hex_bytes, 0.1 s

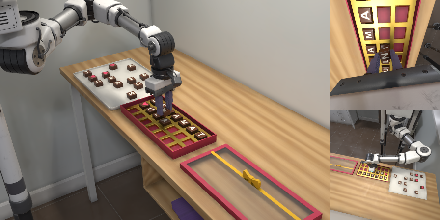R -29 641 1127, 0 100 0, -73 0 -68, 29. Base. Camera 706, -2 50 87, 100 4 0

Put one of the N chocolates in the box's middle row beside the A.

89480D8277FC7F38A0C06800800800
